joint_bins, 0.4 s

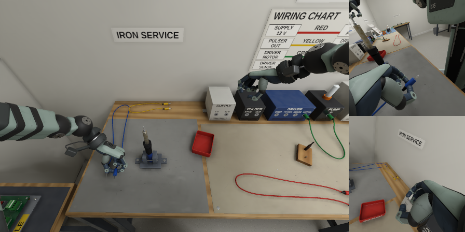R joints 146 48 39 86 32 -46 -46, 540 -235 256, -19 40 -90, 90 43 0, 12, tips 14 22 90, 15 57 92, 5 37 62, -9 33 55. L joints 133 29 1 104 -21 -58 -73, 369 204 48, -53 -3 -85, -11 99 3, 2, tips 15 -28 90, 15 -47 92, 6 -38 52, -8 -36 47. Torso joints 636. Base. Head 0 45. Camera 135 -1 570, 70 0 -71, 0 -100 0

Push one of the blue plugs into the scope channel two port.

128 128 128 128 128 128 128 38 128 128 128 128 128 128 128 128 128 128 128 128 173 143 107 176 146 178 142 0 128 128 128 128 128 128 128 128 128 128 128 128 128 128 128 128 128 128
